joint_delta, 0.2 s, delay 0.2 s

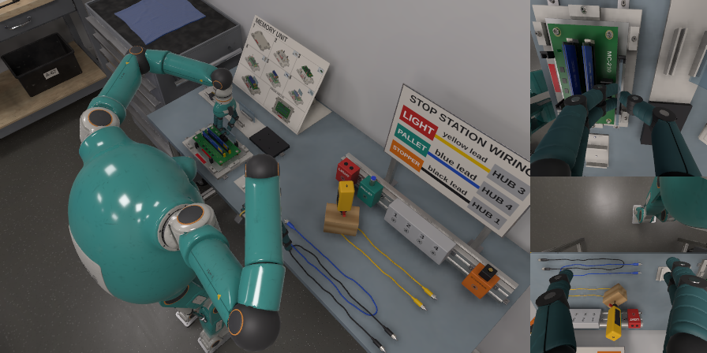R joints 94 126 -46 143 137 -100 -42, 170 -329 292, 1 0 -100, 0 100 0, 126, tips 0 -75 146, 12 74 147, -12 74 147. L joints 82 59 -71 107 -89 88 62, 427 178 76, -5 1 -100, 100 -6 -5, 0, tips 0 8 144, 12 -6 146, -12 -7 146. Torso joints 484. Base. Camera -162 -735 1206, 38 46 -80, 73 -68 -4

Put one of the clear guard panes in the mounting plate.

R500499500500500500500500i500500500m500500500 L492496496498490492500500t500473483i500523488m500522488 B500500500
